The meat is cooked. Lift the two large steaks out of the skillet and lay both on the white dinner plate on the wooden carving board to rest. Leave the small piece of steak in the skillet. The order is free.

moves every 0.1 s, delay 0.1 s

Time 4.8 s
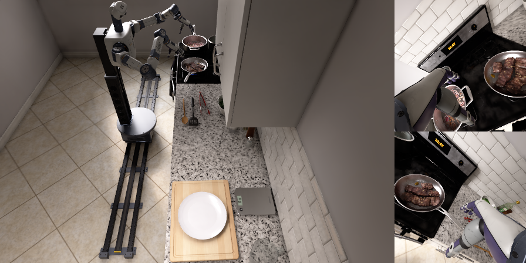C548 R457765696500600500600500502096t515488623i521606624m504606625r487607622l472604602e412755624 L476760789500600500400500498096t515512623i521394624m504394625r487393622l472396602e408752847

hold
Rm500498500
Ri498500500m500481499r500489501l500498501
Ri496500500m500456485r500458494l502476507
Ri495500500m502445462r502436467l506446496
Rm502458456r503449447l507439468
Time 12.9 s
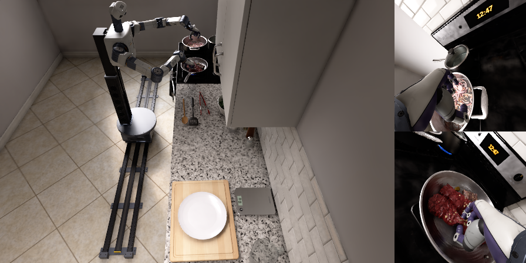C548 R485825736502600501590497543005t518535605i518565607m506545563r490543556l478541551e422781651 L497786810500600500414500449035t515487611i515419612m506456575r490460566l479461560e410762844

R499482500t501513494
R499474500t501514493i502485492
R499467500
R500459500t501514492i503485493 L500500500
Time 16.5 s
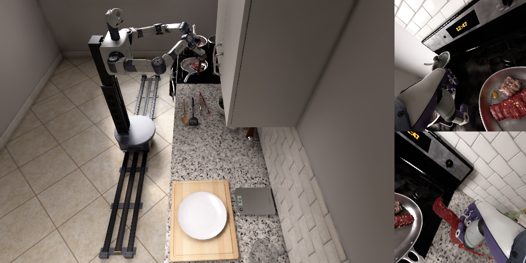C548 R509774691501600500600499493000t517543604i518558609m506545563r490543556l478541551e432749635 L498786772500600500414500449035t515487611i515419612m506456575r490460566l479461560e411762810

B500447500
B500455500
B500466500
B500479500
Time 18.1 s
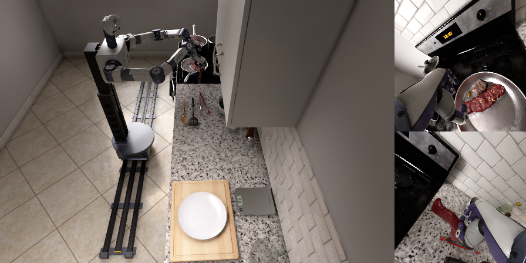C548 R510774666501600500600499493000t517543604i518558609m506545563r490543556l478541551e432749606 L498786747500600500414500449035t515487611i515419612m506456575r490460566l479461560e411762781

hold
hold
hold
L500504498
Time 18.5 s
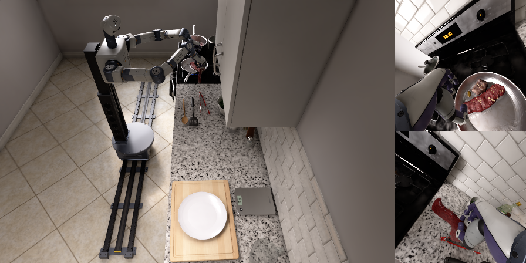C548 R510774666501600500600499493000t517543604i518558609m506545563r490543556l478541551e432749606 L498786747500600500414500449035t515487611i515419612m506456575r490460566l479461560e411762781

L500511496
L500522493
L500531491
L500541488
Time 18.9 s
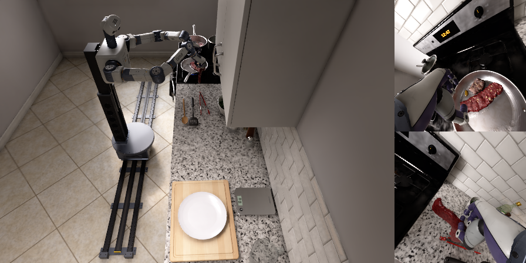C548 R509774666501600500600499493000t517543604i518558609m506545563r490543556l478541551e432749606 L498792745500600500414500449035t515487611i515419612m506456575r490460566l479461560e411764780

L500548487
L500551488
L500547492e497518497
L500539496e497513498
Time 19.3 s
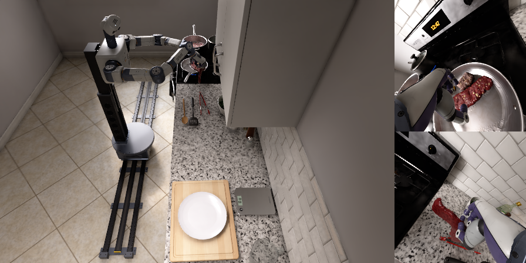C548 R510774666501600500600499493000t517543604i518558609m506545563r490543556l478541551e432749606 L498811740500600500414500449035t515487611i515419612m506456575r490460566l479461560e411773778

L500529500
L499521500
L499518500
L500513500
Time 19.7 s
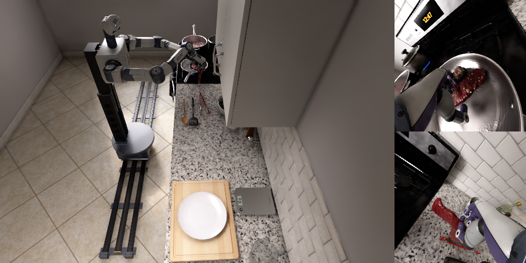C548 R510774666501600500600499493000t517543604i518558609m506545563r490543556l478541551e432749606 L498822740500600500414500449035t515487611i515419612m506456575r490460566l479461560e410777777

L499512500i500500501
L499510500
L499509500
Li500500502
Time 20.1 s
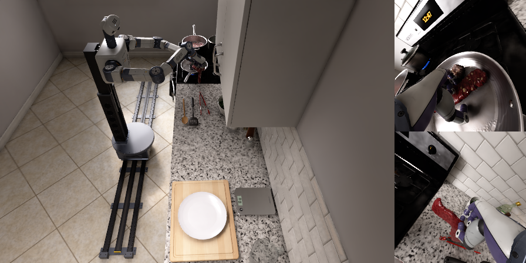C548 R509774666501600500600499493000t517543604i518558609m506545563r490543556l478541551e432749606 L498824740502600501414502449035t514487611i515419611m506456575r490460566l479461560e409779777

Lt501500500
hold
Lt501501501i500500502
hold
Lt501495496i501505497
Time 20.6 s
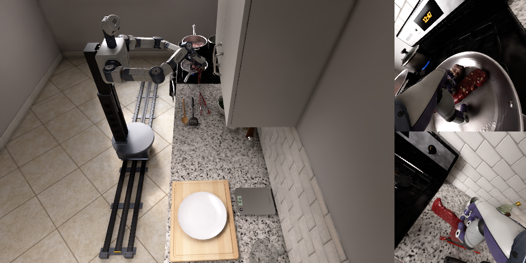C548 R509774666501600500600499493000t517543604i518558609m506545563r490543556l478541551e432749606 L498824740502600501414502449035t515487611i515418611m506456575r490460566l479461560e409779777

L499511500i501505496
L498514500i501505497
L497514499t501497498i501504499
L496516499t501495500i501505501
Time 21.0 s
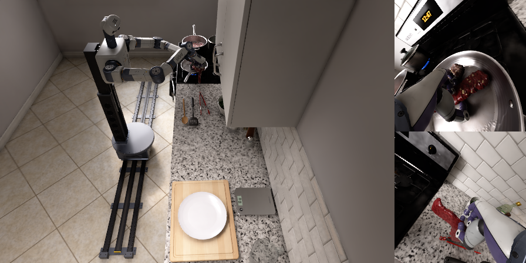C548 R509774666501600500600499493000t517543604i518558609m506545563r490543556l478541551e432749606 L499825740502600501414502449028t516483607i516422607m506456574r490460566l479461560e409779777

L497516499i500500501
L497515499
L497515499t501497500
L497515499
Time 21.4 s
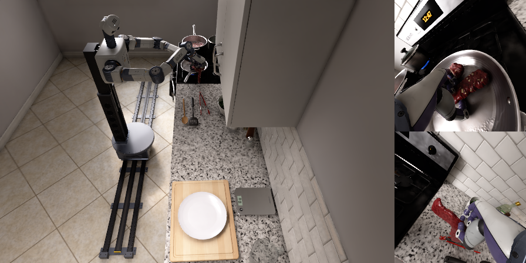C548 R509774666501600500600499493000t517543604i518558609m506545563r490543556l478541551e432749606 L498826739503600501414503449026t516479606i516421607m506456574r490460566l479461560e409780777

L497515499i500501501
L496515499t501500500i501505500m500501499
L496515499t501493499i501512499m500501497r500500497l500500498
L496515499t501488497i502517496m500500497l501500497
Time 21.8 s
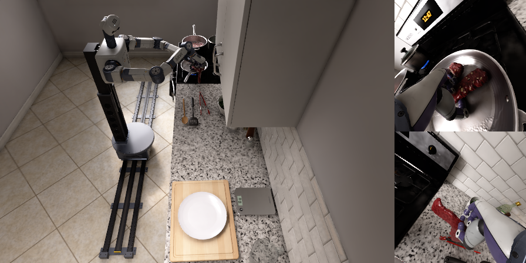C548 R509774666501600500600499493000t517543604i518558609m506545563r490543556l478541551e432749606 L497826739503600501414503449024t516478606i516420606m506456574r490460566l479461560e409780777

Lt502486496i503516496m500500497r500500497
Lt502487496i502513497m500500497r500500497l501499497
Lt502487497i501511498m500500497r500500497
Li501510498m500500497r500500497l500500498
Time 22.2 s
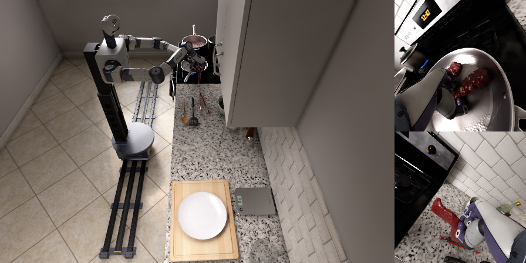C548 R509774665501600500600499493000t517543604i518558609m506545563r490543556l478541551e432749606 L496826738501600500414501449011t517471603i518433604m506456569r490460563l479461557e409780777

Lt502489498i502510498m500500497r500500497l500500498
Lt502488498i502511498m500500497l500500498
Lt502488497r500499497l500499498
Lt501487497i501511498m500500498l500499498
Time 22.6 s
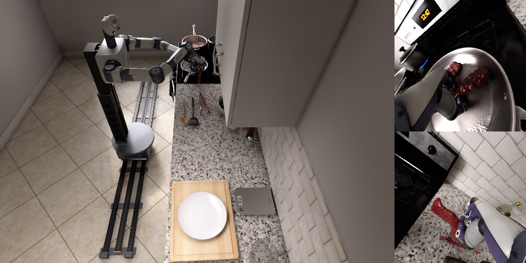C548 R509774666501600500600499493000t517543604i518558609m506545563r490543556l478541551e432749606 L496827739501600500414501449007t518467603i519436604m506454565r490460559l479460554e409780777

Li501511497
L499511500t501488496i501511497r499499499l500499499
L498507500t501487496i502511497m500502499l500499499
L498502501i502511497
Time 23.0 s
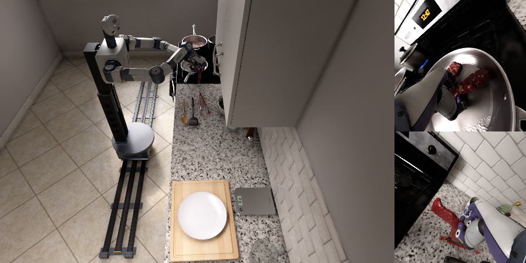C548 R509774666501600500600499493000t517543604i518558609m506545563r490543556l478541551e432749606 L497827738501600500414501449003t518464603i519439604m506453564r490459557l478459552e409780777

L499496501i502511497r500499499
L500489500t501486494i502511496
L499483500i501512495r500499499
L499480500t501485492i501512494e502489503
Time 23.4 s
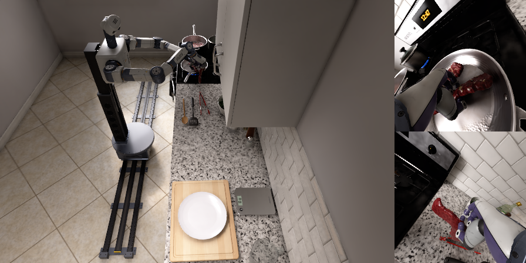C548 R510775666501600500600499493000t517543604i518558609m506545563r490543556l478541551e432749606 L496824739500600500414500449000t518463605i520441606m506454563r490458556l478458551e409780778

L500476501
L502472501t502485492i503513493
L503463501
L503455501
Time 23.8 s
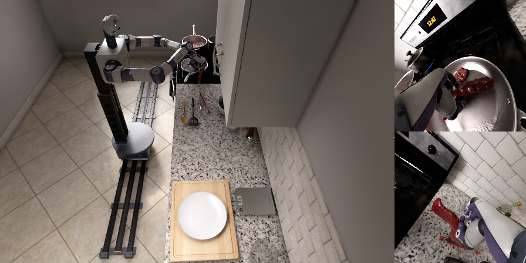C548 R510774666501600500600499493000t517543604i518558609m506545563r490543556l478541551e432749606 L497814739500600500414500449000t518462604i518442606m506455563r490457556l478458551e410775779

L503448502t501485492
L503447502e508474498
L502450502500503500500
L502454502500507500500
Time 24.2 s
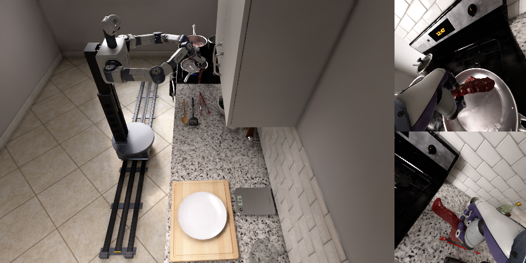C548 R510774666501600500600499493000t517543604i518558609m506545563r490543556l478541551e432749606 L498794740500600500414500449000t518461605i519442606m506455563r490457556l478458551e413767778

L501462502500512500500
L500469502500515500500
L500476502500516500500
L500481501500514500500
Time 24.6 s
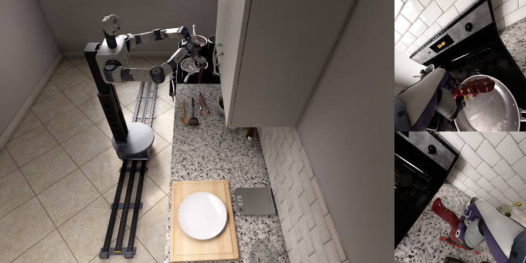C548 R510774666501600500600499493000t517543604i518558609m506545563r490543556l478541551e432749606 L498779740500600500406500465000t518461605i519442606m506455563r490457556l478458551e413760779

L500486500500510500500
L500491500500506500500
L500496500
hold
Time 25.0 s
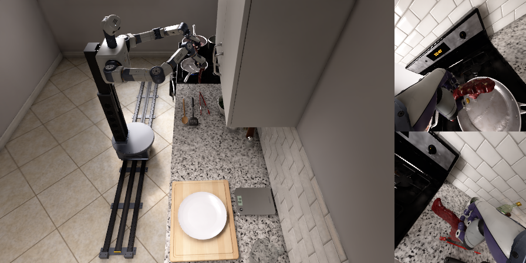C548 R510774666501600500600499493000t517543604i518558609m506545563r490543556l478541551e432749606 L498775740500600500403500477000t518461605i519442606m506455563r490457556l478458551e412758780

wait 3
L499499500
hold
hold
B500498500
B500495499
B500489497
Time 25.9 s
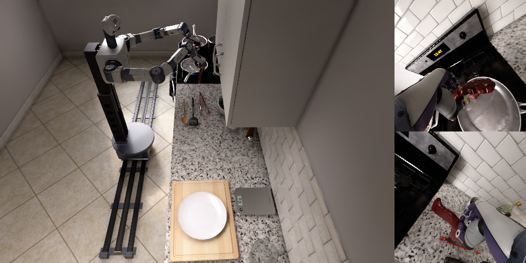C548 R510774666501600500600499493000t517543604i518558609m506545563r490543556l478541551e432749606 L498774741500600500403500477000t518461604i519442606m506455563r490457556l478458551e412758780

B500484496
B500478495
B500473494
B501468493
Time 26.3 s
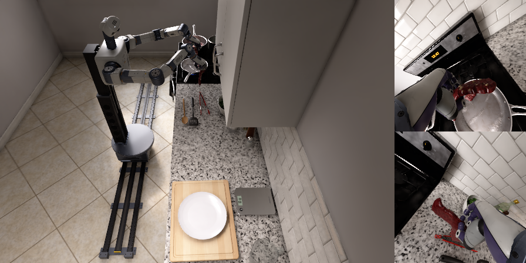C548 R510774657501600500600499492000t517543604i518558609m506545563r490543556l478541551e432749598 L499775732500600500402500478000t518461604i519442606m506455563r490457556l478458551e413758773

B501464492
B501460491
B501456490
B501451489
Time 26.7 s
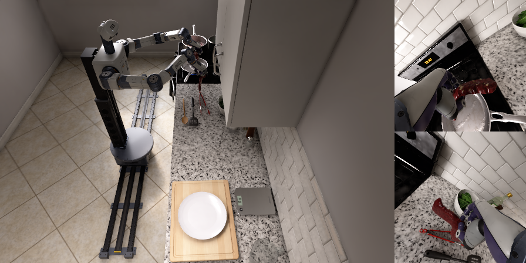C548 R510775638501600500599499490000t517543604i518558609m506545563r490543556l478541551e431749580 L501775713500600500402500480000t518461604i519442606m506455563r490457556l478458551e416758755

L499499499 B503447488
B504443487
B504440486
B504437485
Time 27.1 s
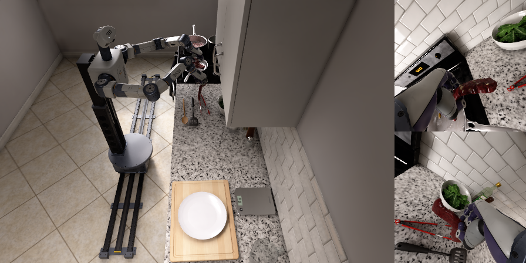C548 R510774608501600500599499486000t517543604i518558609m506545563r490543556l478541551e429749554 L504774684500600500401500484000t518461604i519442606m506455563r490457556l478458551e421758729

B505435485
B507432484
B508430484
B508429484
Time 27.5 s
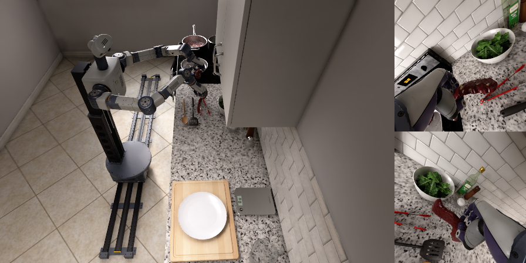C548 R509774572501600500598499481000t517543604i518558609m506545563r490543556l478541551e426749521 L507774647500600500401500488000t518461604i519442606m506455563r490457556l478458551e426758697

B509428484
B511426483
B512426483
B513427483
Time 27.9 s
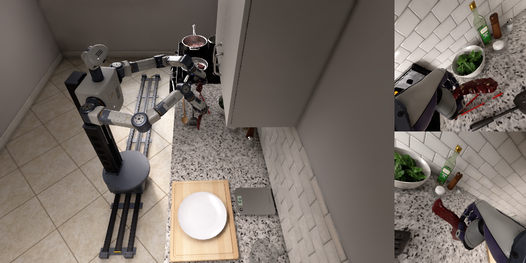C548 R508774531501600500597499477000t517543604i518558609m506545563r490543556l478541551e422749485 L510775607500600500400500493000t518461604i519442606m506455563r490457556l478458551e431758660

B514427483
B514428484
B515429484
B516431484
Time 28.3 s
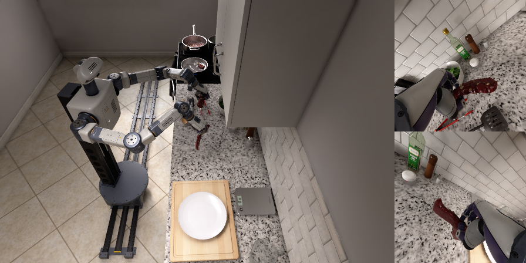C548 R507775489501600500596499472000t517543604i518558609m506545563r490543556l478541551e419749448 L512775565500600500400500498000t518461604i519442606m506455563r490457556l478458551e437758622

B516434484
B516436485
B516438485
B516442486
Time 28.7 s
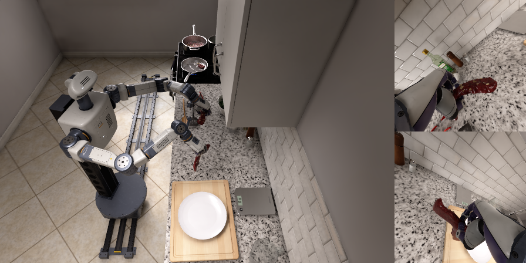C548 R506775450501600500594499467000t517543604i518558609m506545563r490543556l478541551e415749413 L514775525500600500400500503000t518461604i519442606m506455563r490457556l478458551e442758587

B516444487
B516447488
B515451488
B514456489
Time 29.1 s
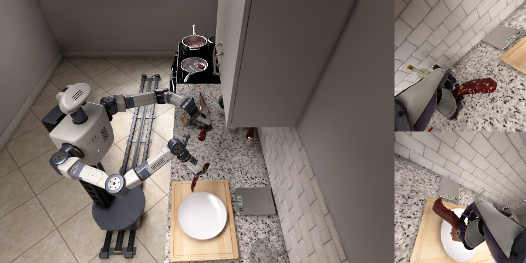C548 R504774418501600500593499463000t517543604i518558609m506545563r490543556l478541551e412749384 L515774493500600500400500507000t518461604i519442606m506455563r490457556l478458551e445758557

B513461490
B512465492
B511469493
B509473493
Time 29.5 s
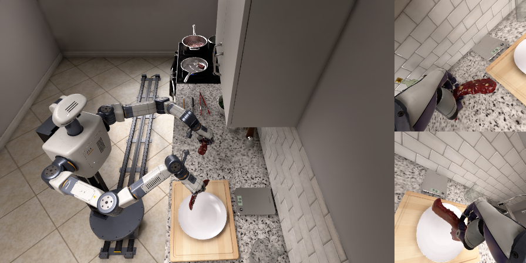C548 R502775394501600500592499460000t517543604i518558609m506545563r490543556l478541551e410749363 L516774468500600501401500510000t518461604i519442606m506455563r490457556l478458551e448758535

B508478494
B507483496
B504487497
B502492498
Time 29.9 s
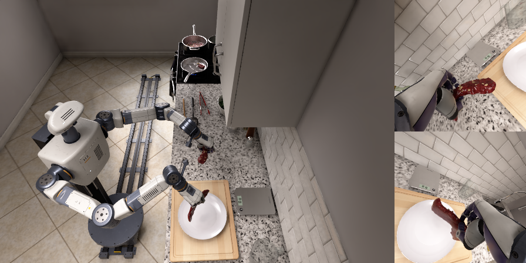C548 R501775380501600500591499459000t517543604i518558609m506545563r490543556l478541551e408749351 L517774454500600501401500512000t518461604i519442606m506455563r490457556l478458551e450758522

Li503513492
hold
hold
hold
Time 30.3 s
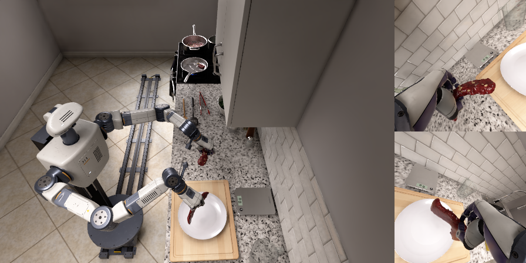C548 R501774378501600500591499458000t517543604i518558609m506545563r490543556l478541551e408749349 L517774452500600500401500512000t518461604i518442606m506455563r490457556l478458551e450758520

hold
hold
hold
hold
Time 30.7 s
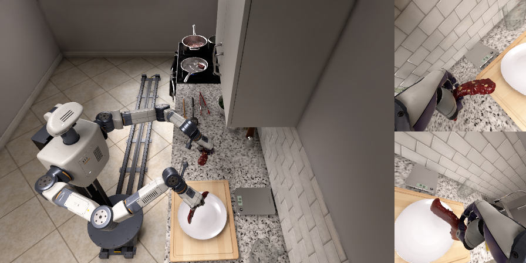C548 R501775378501600500591499459000t517543604i518558609m506545563r490543556l478541551e408749349 L517775452500600500401500512000t518461604i519442606m506455563r490457556l478458551e450758520

hold
hold
hold
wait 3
R504503500499500498500 L501499503
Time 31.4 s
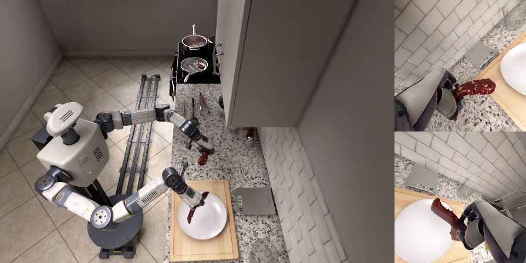C548 R501774378501600500591499458000t517543604i518558609m506545563r490543556l478541551e408749349 L517775452500600500401500512000t518461604i519442606m506455563r490457556l478458551e450758520

R509507499499499496500 L502499507
R518514499497498493500 L504500513
R526521498496497490500 L505500517
R533529499495497487500 L505500515
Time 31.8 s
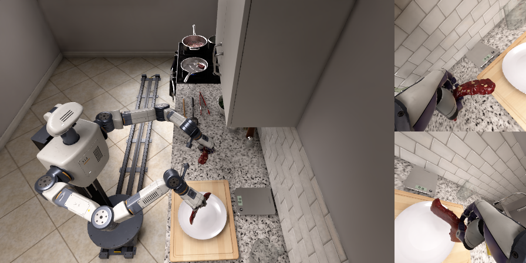C548 R505777377506600498591494460000t517543604i518558609m506545563r490543556l478541551e408751350 L517774455500600500401500512000t518461604i519442606m506455563r490457556l478458551e449758521

R534534499494497486500 L504499511
R528537500496497489500 L502499505
R519536501498498493500
R510536504
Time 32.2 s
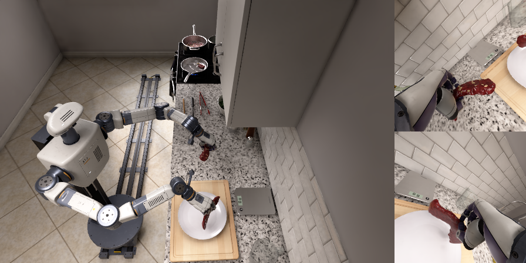C548 R518790377522597491591477465000t517543604i518558609m506545563r490543556l478541551e410758354 L519775460500600500401500512000t518461604i519442606m506455563r490457556l478458551e448758524

R505537506499500499500e503512510
R503536507i504483488e501512509
R501535506e501514508
R498532506e499515505
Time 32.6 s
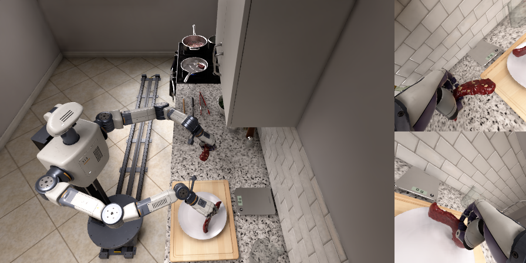C548 R522805379524597491590474465000t517543604i518557609m506545563r490543556l478541551e411764358 L519775459500600500401500512000t518461604i519442606m506455563r490457556l478458551e448758524

R495527506
R493523506
R491522505e498507496
R492519504e497505495
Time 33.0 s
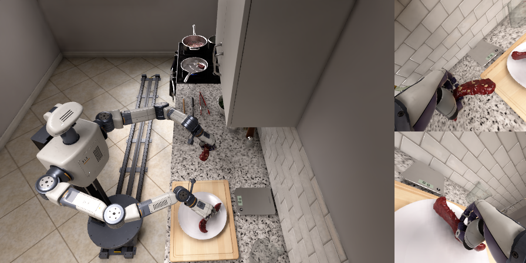C548 R520816381524597491590474465000t517543604i518557609m506545563r490543556l478541551e410769359 L519774459500600500401500512000t518461604i519442606m506455563r490457556l478458551e448758524

R494516503e498501496
R496509503t501505498i502492493m500499502r500499502l500499501
Rt499489503i499508498m500498507r500499504l501498505
R498499500t498478504i498519499m500500508r500496507l501497506
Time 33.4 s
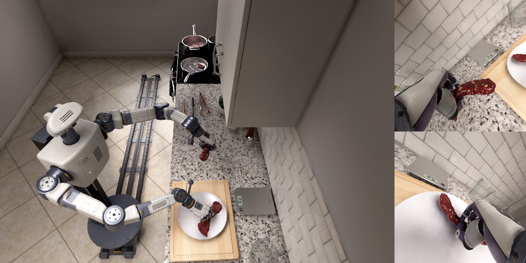C548 R517822383524596490590474465000t518542605i518557609m506545563r490543556l478541551e410770358 L519775459500600500401500512000t518461604i519442606m506455563r490457556l478458551e448759524

R498499500t498477502i498519499m500501507r500498508l501499507
Rt498482500m500500506r500499505
Rt499492499i499505500r500501503
Rt501498499m500499502l500500501
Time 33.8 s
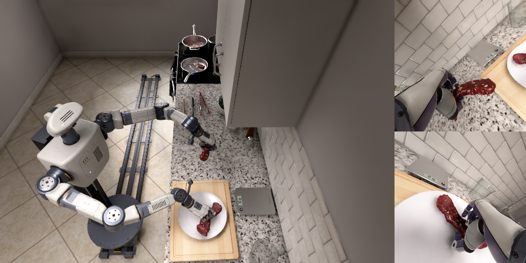C548 R517822383524597491590474465028t516518608i516577607m506544572r490540565l479539559e409770357 L519774459500600500401500512000t518461604i519442606m506455563r490457556l478458551e448758524

Rt501500499r500500501
Ri500499500
hold
R499499500
R498495502
R497491503
